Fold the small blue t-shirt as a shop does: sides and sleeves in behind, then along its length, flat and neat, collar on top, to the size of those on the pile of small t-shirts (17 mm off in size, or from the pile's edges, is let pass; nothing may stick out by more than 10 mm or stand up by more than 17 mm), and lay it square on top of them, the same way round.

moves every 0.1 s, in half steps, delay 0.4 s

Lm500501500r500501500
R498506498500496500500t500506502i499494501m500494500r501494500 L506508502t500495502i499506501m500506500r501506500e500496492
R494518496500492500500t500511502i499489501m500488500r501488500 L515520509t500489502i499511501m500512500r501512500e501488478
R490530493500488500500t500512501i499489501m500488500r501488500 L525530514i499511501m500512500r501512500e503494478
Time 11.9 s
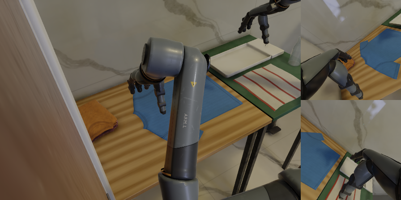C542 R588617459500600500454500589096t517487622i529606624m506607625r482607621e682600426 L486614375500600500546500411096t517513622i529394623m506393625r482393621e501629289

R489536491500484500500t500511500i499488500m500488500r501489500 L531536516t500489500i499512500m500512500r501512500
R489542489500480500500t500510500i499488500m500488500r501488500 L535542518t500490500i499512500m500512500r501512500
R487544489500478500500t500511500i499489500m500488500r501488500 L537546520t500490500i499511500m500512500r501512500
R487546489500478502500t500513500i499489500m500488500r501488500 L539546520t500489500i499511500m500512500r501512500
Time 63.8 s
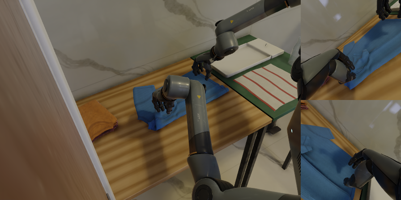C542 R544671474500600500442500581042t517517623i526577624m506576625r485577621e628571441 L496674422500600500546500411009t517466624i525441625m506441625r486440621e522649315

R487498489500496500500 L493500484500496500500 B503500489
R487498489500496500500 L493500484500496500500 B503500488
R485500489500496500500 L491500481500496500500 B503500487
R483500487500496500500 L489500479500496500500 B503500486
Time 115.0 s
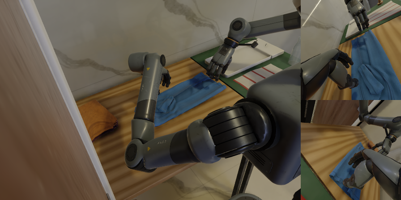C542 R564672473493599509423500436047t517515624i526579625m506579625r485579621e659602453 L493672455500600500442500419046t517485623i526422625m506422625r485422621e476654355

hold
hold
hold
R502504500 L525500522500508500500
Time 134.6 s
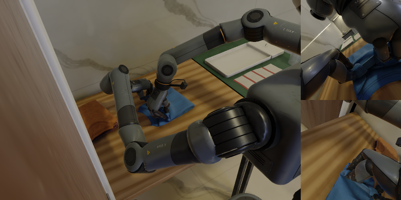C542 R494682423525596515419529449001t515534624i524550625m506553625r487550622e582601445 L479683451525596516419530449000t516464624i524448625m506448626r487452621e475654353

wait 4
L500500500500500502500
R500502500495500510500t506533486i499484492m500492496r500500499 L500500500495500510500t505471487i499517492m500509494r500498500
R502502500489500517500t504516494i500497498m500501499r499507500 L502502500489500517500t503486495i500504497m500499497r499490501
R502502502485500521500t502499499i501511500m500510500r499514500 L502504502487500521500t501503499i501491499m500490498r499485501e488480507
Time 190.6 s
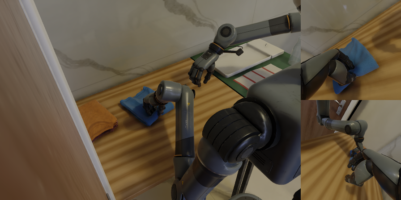C542 R539665453487599493414485452022t517527624i525566625m506566625r486567621e649607457 L486689435500600501564501423015t517469623i525439624m506436624r486442621e508679335

L496496506479500483500t500503501m500497501
L496496504481500485500i500495501
L498498504487502491500i500495501m500498501
hold
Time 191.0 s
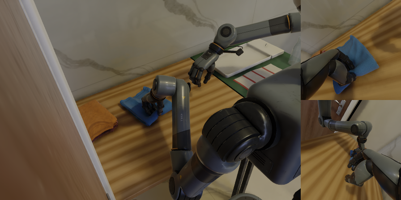C542 R539665453487599493414485452022t517527624i525566625m506566625r486567621e649607457 L485688435509599491564487424017t517470623i525438624m506436624r486440621e507678342

L500500500500500500500
hold
Li500497501
hold
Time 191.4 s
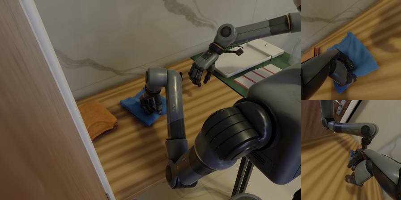C542 R539665453487599493414485452022t517527624i525566625m506566625r486567621e649607457 L485687436519595477561470427023t517473624i525435624m506433625r486434620e505676351

L498504500
hold
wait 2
Lm500500499
hold
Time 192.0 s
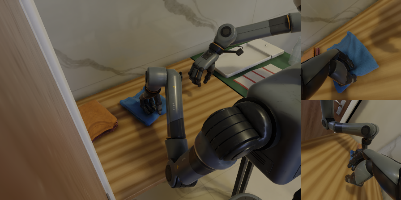C542 R539665453487599493414485452022t517527624i525566625m506566625r486567621e649607457 L485687436519596477561470427024t517473624i525433625m506433625r486433620e505676351

B498500500
B497500500
Lm500500501 B496500500
B495500500
B494500500
Li500499500m500501500 B493500500
B493500500
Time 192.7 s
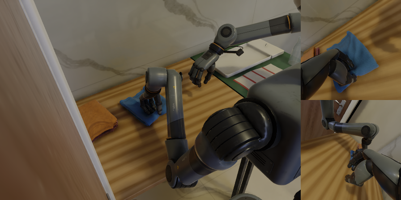C542 R540665452487599493414485452022t517527624i525566625m506566625r486567621e649607456 L485687435519596477561471427024t517473624i525433625m506433624r486433620e505676350

Li500501500 B492500500
B491500500
B490500500
B490500500
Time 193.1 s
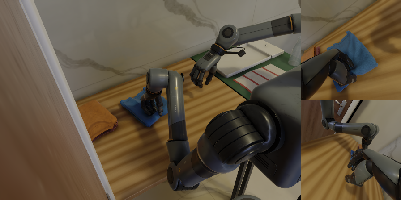C542 R541665450487599493414485452022t517527624i525566625m506566625r486567621e651607454 L486687433519596478561471427024t517473624i525431625m506433625r486433620e506676348

B490500500
B490500500
B490500500
Li500501500 B489500500
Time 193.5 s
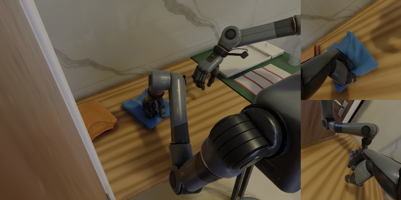C542 R543665447487599493414485452022t517527624i525566625m506566625r486567621e652607451 L488687430519596478561471427024t517473624i525433625m506433625r486433620e508676345

B490500500
B490500500
B491500500
B491500500
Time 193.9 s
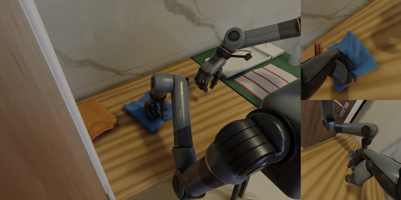C542 R545665443487599493414485452022t517527624i525566625m506566625r486567621e654607447 L490687426519596478561471427024t517473624i525433625m506434625r486433620e510676341

B492500500
B492500500
B493500500
Lm500499500 B494500500
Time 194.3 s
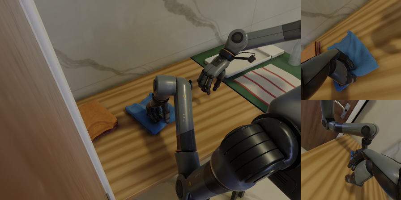C542 R547665439487599493414485452022t517527624i525566625m506566625r486567621e657607443 L492687421519596478561471427023t517473624i525434625m506434625r486433620e512676337

Li500499499 B496500500
B497500500
Li500499500 B497500500
hold
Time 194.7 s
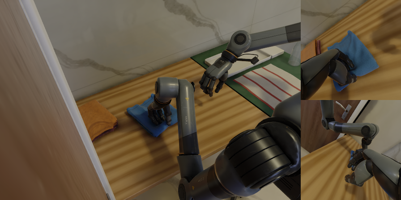C542 R548665436487599493414485452022t517527624i525566625m506566625r486567621e658607440 L494687418519596478561471427023t517473624i525434625m506434625r486433620e514676334

hold
hold
B498500500
B497500500
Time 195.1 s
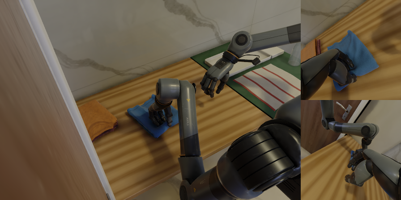C542 R549665434487599493414485452022t517527624i525566625m506566625r486567621e659607438 L495687417519596477561470427024t517473624i525433624m506433624r486433620e515676332

L502502498 B496500500
B495500499
B493500500
B492500500
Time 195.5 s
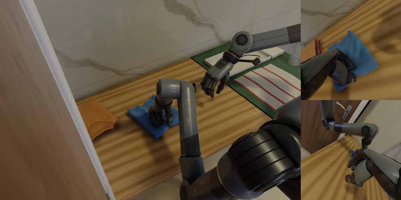C542 R549665434487599493414485452022t517527624i525566625m506566625r486567621e659607438 L495687417519596477561470427024t517473624i525433624m506433624r486433620e515676332

Lm500501501 B492500500
Li500500501 B492500500
B491500500
B490500500
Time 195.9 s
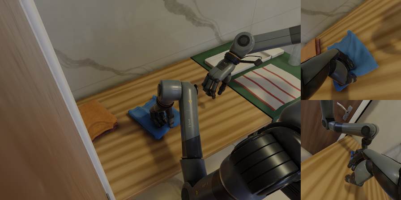C542 R550665432487599493414485452022t517527624i525566625m506566625r486567621e660607436 L496687415519596477561471427024t517473624i525433624m506433624r486433620e516676330

Lm500500499 B490500500
B490500500
B490500500
Lm500499500 B490500500
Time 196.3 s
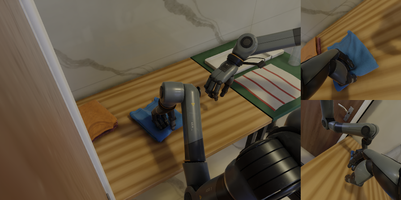C542 R552665428487599493414485452022t517527624i525566625m506566625r486567621e662607432 L498687411519596478561471427023t517473624i525434625m506434625r486433620e518676327

Li500499500 B490500500
B490500500
Li500499499 B490500500
B491500500
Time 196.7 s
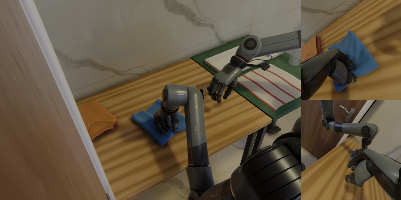C542 R554665424487599493414485452022t517527624i525566625m506566625r486567621e664607428 L500687407519596478561471427023t517473624i525434625m506434624r486433620e520676323

B491500500
B492500500
B493500500
B494500500
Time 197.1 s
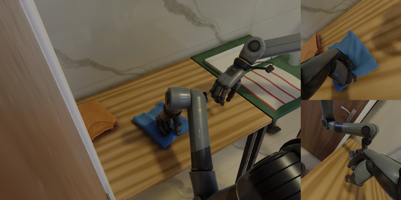C542 R556665420487599493414485452022t517527624i525566625m506566625r486567621e666607425 L502687403519596478561471427023t517473624i525433625m506433624r486433620e522676319

Li500500501 B495500500
B496500500
hold
B499500500
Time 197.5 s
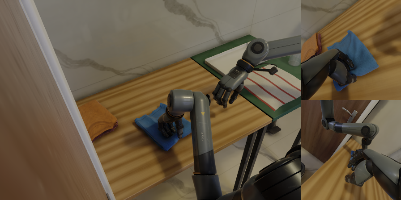C542 R558665417487599493414485452022t517527624i525566625m506566625r486567621e668607421 L504687400519596478561471427024t517473624i525433624m506433624r486433620e523676315

B498500500
B488500500
B474500500
B463500500
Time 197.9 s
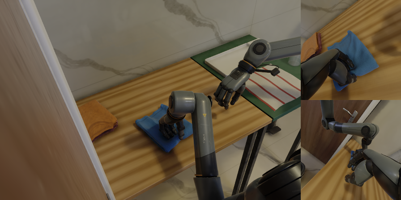C542 R559665416487599493414485452022t517527624i525566625m506566625r486567621e669607420 L505687399519596478561471427024t517473624i525433625m506433624r486433620e524676314

B460500500
L502502494m500500501 B468500500
B484500500
hold
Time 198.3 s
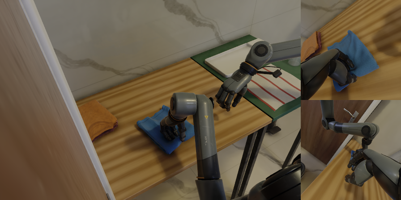C542 R561666412487599492413485452022t517527624i525566625m506566625r486567621e671607415 L506688395519596477561470427023t517473624i525434625m506433624r486433620e527676309

hold
Lm500500499
hold
Li500496501m500498500
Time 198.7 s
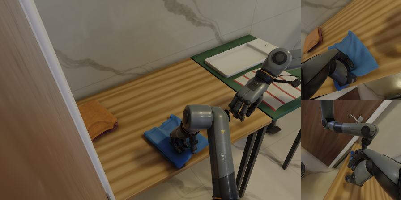C542 R568664398486599494414485452022t517527624i525566625m506566625r486567621e677607403 L514687381519596478561471426024t517473624i525433625m506433625r486433620e533676297

Li500497500
hold
Li500497500
hold
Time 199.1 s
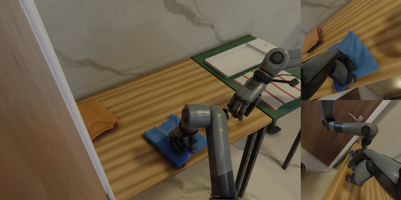C542 R568665399487599493414485452022t517527624i525566625m506566625r486567621e677607403 L513687382519596477561471427022t517473624i525435625m506434624r486433620e533676297

L500500500
Li500497501
L498500496
L497500490500502500500
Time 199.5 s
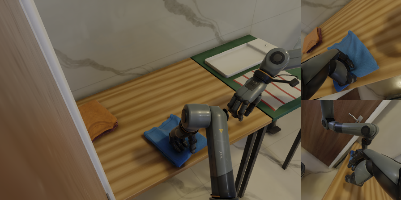C542 R567665399487599493414485452022t517527624i525566625m506566625r486567621e677607403 L513687382519596477561470427023t517473624i525434624m506434624r486433620e533676297

L495502482500506500500
L494502474500508500500
L492502467500508500500
L490502463500508500500
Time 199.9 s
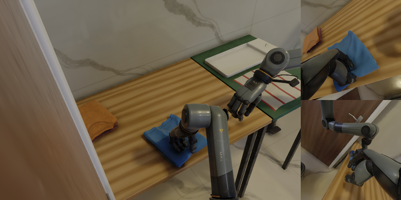C542 R567665399487599493414485452022t517527624i525566625m506566625r486567621e677607403 L513687382519596477561470427024t517473624i525433625m506433624r486433620e533676297

L490504463498510500500i500499500
L490504463498510500500i500500501
L490502465498508500500
L492502469500508500500i500500501
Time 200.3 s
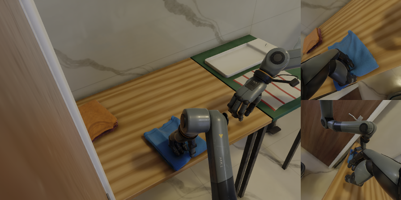C542 R568665399487599493414485452022t517527624i525566625m506566625r486567621e677607403 L512687377518596477557471423024t517473624i525432625m506433625r486433620e533677292

L493504478500506500500i500500499
L495504484498504500500i500500499
L496496492
L498488496
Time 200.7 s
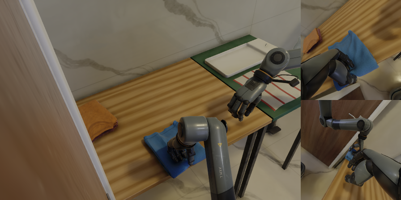C542 R568665399487599493414485452022t517527624i525566625m506566625r486567621e677607403 L510687369516596475552471419024t517473624i525432625m506433625r486433620e532678286

L498468500504500502500
L498450504510502507500
L500460504510502507500
hold
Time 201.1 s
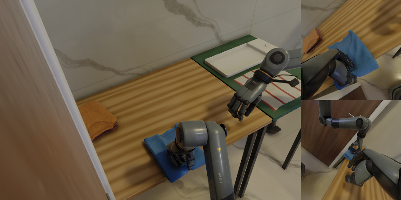C542 R567665399487599493414485452022t517527624i525566625m506566625r486567621e677607403 L509687366515596475549471418024t517473624i525433625m506433625r486433620e532678283

L500498500
hold
Lt500501500i500499500m500499500r500498501
L495494510510500505500t500507500i501494500m500494500r499493501
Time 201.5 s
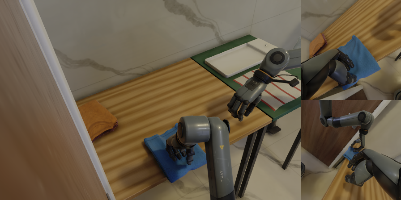C542 R567665399487599493414485452022t517527624i525566625m506566625r486567621e677607403 L509679366511597480549477416024t517473624i525433625m506433625r486433620e531677284

L491486521523500511500t500512500i501488500m500488500r499489500
L489484523529502516500t500512499i501488500m500488500r499489500
L489484523531502518500r499492500
L491486519531500518500t500504500
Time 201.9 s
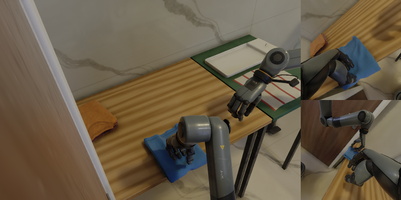C542 R567665399487599493414485452022t517527624i525566625m506566625r486567621e677607403 L508679367511598481549478416025t517474624i525432625m506432625r486432621e531677284

L493486516531502516500
L495488512531502516500
L498492508531500516500
L500494504531500516500
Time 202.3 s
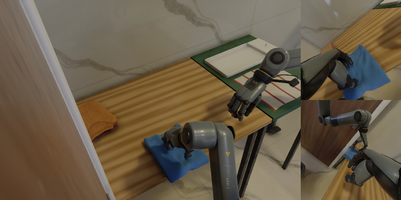C542 R567665399487599493414485452022t517527624i525566625m506566625r486567621e677607403 L505675373498600502549503413050t517486623i527420625m506420625r484420621e532678279

L500496498531502518500
L502498494531502516500
L502498492531500516500
L502500492531500516500
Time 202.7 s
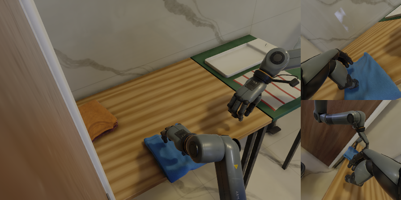C542 R567665399487599493414485452022t517527624i525566625m506566625r486567621e677607403 L504673376486596525546529416051t516487624i527419625m506419625r484419621e538679270

L503502490531500516500
L505502488531500516500e560490462
L505502488529500514500e558490469
L507504484527502514500e569490482
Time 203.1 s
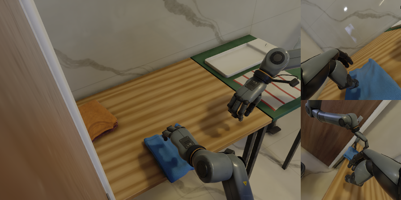C542 R567665399487599493414485452022t517527624i525566625m506566625r486567621e677607403 L504671376475585547540553425051t516487624i527419625m506419625r484419621e548679258

L509506481525500514500e583490493
L514508469523500511500e591482493
L521510455521500509500
L525510445519500509500
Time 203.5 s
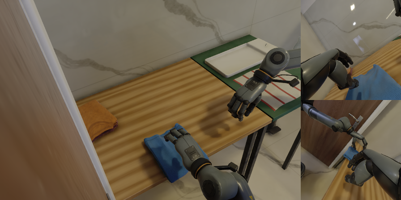C542 R567665399487599493414485452022t517527624i525566625m506566625r486567621e677607403 L505671374466569564532573439051t516487624i527419625m506419625r484419621e561677250

L527512444517500509500e566460472
L523514451515500509500e544464471
L518516461512500507500e524472473
L516520469508500502500e512478475
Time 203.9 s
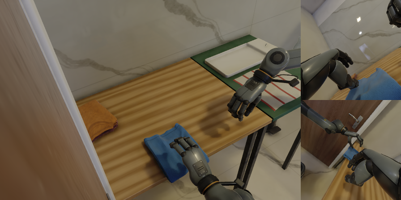C542 R567665399487599493414485452022t517527624i525566625m506566625r486567621e677607403 L510672366461553575525585453051t516487624i527419625m506419625r484419621e581673247

L514526475504500500500e503482476
L511530481502500502500e497488480
L509530487502500502500e491494483
L504528492502500500500
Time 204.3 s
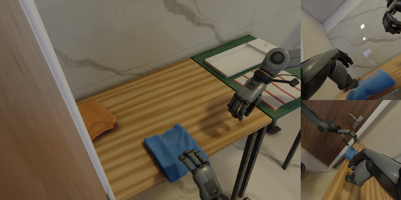C542 R567665399487599493414485452022t517527624i525566625m506566625r486567621e677607403 L515675356459543580519590462051t516487624i527419625m506419625r484419621e592665241

L500528498
L498528504
L498530506
L498530508
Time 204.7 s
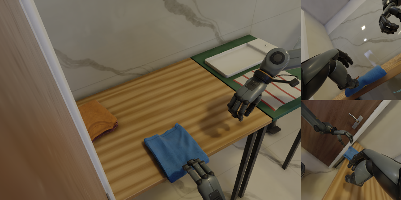C542 R567665399487599493414485452022t517527624i525566625m506566625r486567621e677607403 L517681351458540581518592464051t516487624i527419625m506419625r484419621e591662237

L495528510
L496520506
hold
hold
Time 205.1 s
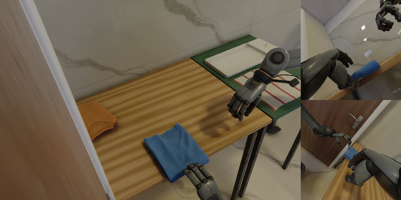C542 R567665399487599493414485452022t517527624i525566625m506566625r486567621e677607403 L517687352458540581518592464051t516487624i527419625m506419625r484419621e590664238

hold
hold
L500500508
L497500514502500500500
L495502520504500502500
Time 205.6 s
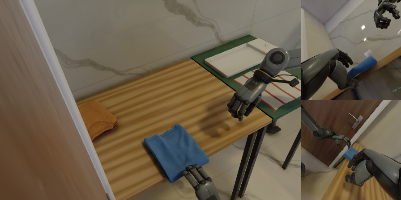C542 R567665399487599493414485452022t517527624i525566625m506566625r486567621e677607403 L516691353458540581519592464051t516487624i527419625m506419625r484419621e589666240

L495502522504500502500e483514511
L495500522504500502500e479514509
L495500522e483514511
L495502520502500500500e489512513
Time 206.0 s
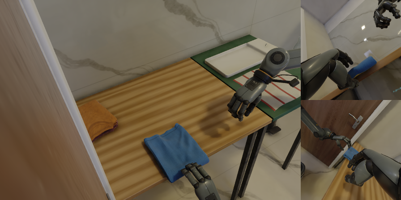C542 R567665399487599493414485452022t517527624i525566625m506566625r486567621e677607403 L515691355458539582518592465051t516487624i527419625m506419625r484419621e588667241

L497502516502500500500e493508512
L498500508e498504508
hold
hold
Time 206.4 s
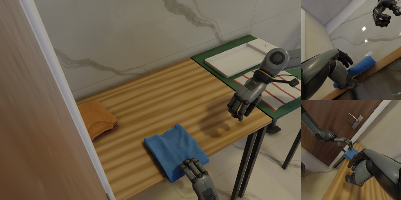C542 R567665399487599493414485452022t517527624i525566625m506566625r486567621e677607403 L514691360457537583517593467051t516487624i527419625m506419625r484419621e585670244

hold
L500500502t500494500i500505500m500505500r500505500
L498500506
Lt500494500i500505500m500505500r500505500
Lt500495500i500505500m500505500r500505500
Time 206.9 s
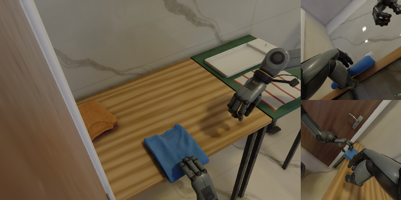C542 R567665399487599493414485452022t517527624i525566625m506566625r486567621e677607403 L514691362457536583517593468051t516487624i527419625m506419625r484419621e584671246

Lt500496500i500505500m500505500r500505500
Lt500495500i500505500m500505500r500506500
Lt500495500i500505500m500505500r501506500
Lt500495500i500505500m500505500r501506500
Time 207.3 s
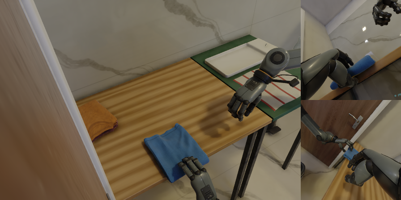C542 R567665399487599493414485452022t517527624i525566625m506566625r486567621e677607403 L513691363457536583517593468040t517481624i526424625m506424625r485424621e584671246

Lt500495500i500505500m500505500r501506500
Lt500495500i500505500m500505500r501506500
Lt500494500i500505500m500505500r501506500
Lt500494500i500505500m500505500r501506500
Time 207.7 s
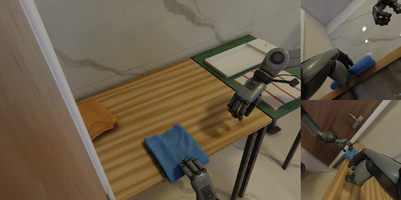C542 R567665399487599493414485452022t517527624i525566625m506566625r486567621e677607403 L513691363457536583517593468028t517476624i526431625m506431625r486432621e584671246

Lt500494500i500505500m500505500r501506500
Lt500494500i500505500m500505500r501506499
Lt500494500i499505500m500505500r501506499
Lt500493500i499506500m500505500r501506500
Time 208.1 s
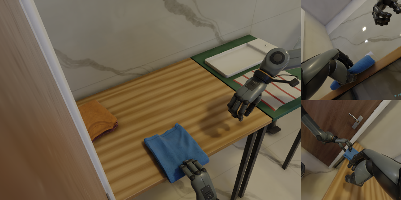C542 R567665399487599493414485452022t517527624i525566625m506566625r486567621e677607403 L513691362457536583517593468016t517470624i525437625m506437625r486439621e584671246

Lt500493500i499506500m500506500
Lt500492499i499507499m500506499r500505500
Li499508499m500507499r500505499
Lt501495498i499508498m500507499
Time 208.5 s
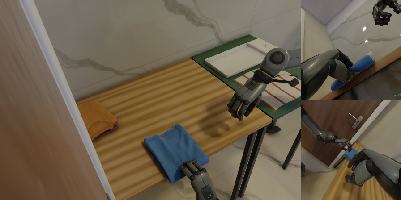C542 R567665399487599493414485452022t517527624i525566625m506566625r486567621e677607403 L513691362457536583517593468005t517464624i524442625m506443625r487446621e584671246

Lt501490497i500506498m500503498
Lt502482495i499508497m500504497
Lt503475493i499511496m500505497
Lt503475492i499512495m500507497
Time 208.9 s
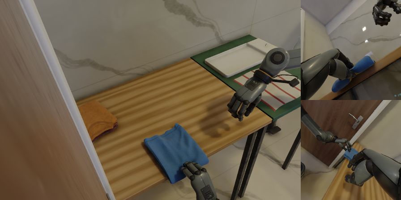C542 R567665399487599493414485452022t517527624i525566625m506566625r486567621e677607403 L513691362457536583517593468001t516463625i524445626m506446626r487451621e584671246

Li499513495
Lm500508496
hold
L500498500
